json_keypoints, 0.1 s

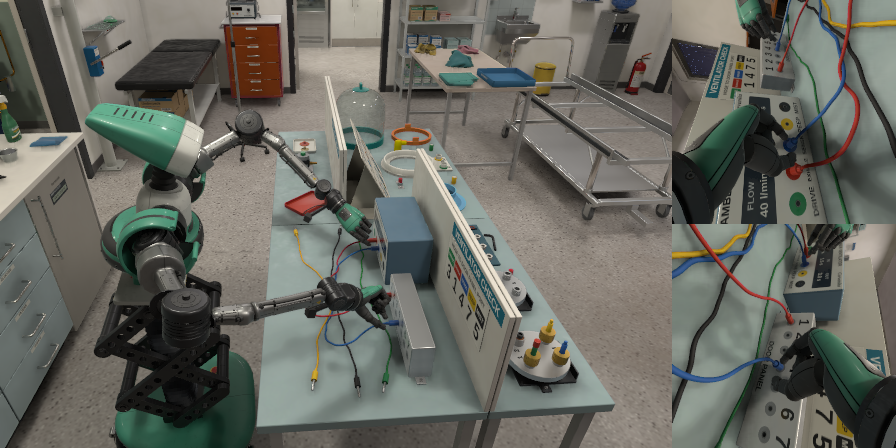R 615 -367 73, 60 -26 -76, 39 92 0, 12, tips 16 28 124, 15 66 125, 7 43 71, -10 40 62, -21 39 56. L 658 3 74, 64 -3 -77, -11 98 -13, 12, tips 16 -27 124, 15 -66 125, 7 -43 69, -10 -41 63, -22 -40 56. Base. Camera 317 -1242 953, 16 83 -53, 98 -19 1
{"right": {"points": [542.3, -336.2, 163.4, 608.4, -381.5, 72.8, 620.7, -352.4, 72.6], "thumb": [15.9, 27.6, 123.9], "index": [15.4, 65.7, 125.1], "middle": [6.5, 42.8, 70.8], "ring": [-9.7, 40.0, 61.6], "little": [-21.3, 39.0, 56.3]}, "left": {"points": [580.7, 7.2, 166.3, 656.0, 19.2, 72.2, 659.6, -12.4, 76.5], "thumb": [15.5, -27.4, 124.2], "index": [15.0, -65.9, 125.4], "middle": [6.5, -43.1, 69.4], "ring": [-9.8, -40.8, 62.8], "little": [-21.7, -39.6, 56.5]}, "base": [0.0, 0.0, 0.000]}

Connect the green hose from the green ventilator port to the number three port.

{"right": {"points": [537.7, -333.4, 172.9, 592.2, -392.8, 82.6, 610.7, -367.2, 82.5], "thumb": [16.2, 27.6, 124.0], "index": [15.3, 65.1, 125.0], "middle": [6.5, 43.6, 72.9], "ring": [-9.8, 40.1, 65.4], "little": [-21.3, 39.0, 58.0]}, "left": {"points": [574.2, 15.3, 177.8, 643.4, 37.5, 80.9, 654.1, 8.0, 87.2], "thumb": [15.4, -27.8, 124.2], "index": [15.4, -65.1, 124.9], "middle": [6.5, -43.4, 72.9], "ring": [-9.8, -40.7, 65.1], "little": [-21.2, -39.1, 59.4]}, "base": [-0.1, 0.1, 0.000]}
